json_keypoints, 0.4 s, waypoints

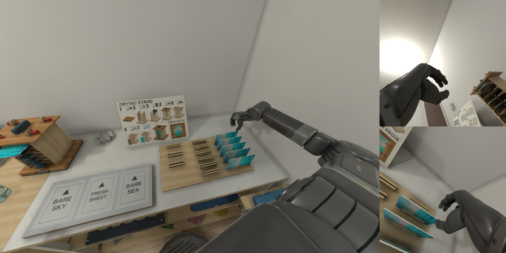R 438 -566 151, 3 -5 -100, 97 -23 4, 30, tips 15 24 125, 24 69 126, 7 69 125, -10 40 66, -21 39 59. L 436 532 205, 98 18 0, -3 15 -99, 13, tips 15 -33 124, 24 -61 126, 6 -61 125, -10 -40 66, -22 -39 60. Base. Head -29 42. Camera 63 -41 672, 65 -36 -67, -48 -88 0
{"right": {"points": [434.3, -560.0, 270.4, 413.3, -560.0, 149.6, 461.9, -571.5, 151.5], "thumb": [14.8, 24.3, 124.5], "index": [23.7, 69.3, 125.5], "middle": [6.6, 69.3, 125.4], "ring": [-10.0, 40.2, 66.0], "little": [-21.1, 39.3, 59.2]}, "left": {"points": [318.4, 509.8, 204.8, 435.9, 534.4, 188.6, 436.8, 529.3, 221.3], "thumb": [15.1, -32.7, 124.4], "index": [23.6, -60.7, 125.6], "middle": [6.3, -61.0, 125.1], "ring": [-9.7, -40.1, 66.0], "little": [-21.6, -39.1, 59.7]}, "base": [0.0, 0.0, 0.000], "head": [-0.500, 0.729]}

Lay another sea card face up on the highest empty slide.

{"right": {"points": [430.7, -574.3, 268.3, 406.3, -567.6, 148.3, 454.7, -581.0, 148.2], "thumb": [14.5, 24.7, 124.5], "index": [23.7, 69.4, 125.5], "ring": [-10.1, 40.3, 66.1], "little": [-21.1, 39.0, 59.0]}, "left": {"points": [318.3, 509.7, 204.9, 435.8, 534.3, 188.8, 436.7, 529.2, 221.2], "thumb": [15.2, -32.3, 124.4], "index": [23.4, -61.4, 125.6], "middle": [6.3, -60.8, 125.4], "ring": [-9.8, -40.1, 65.8], "little": [-21.4, -39.1, 59.7]}}
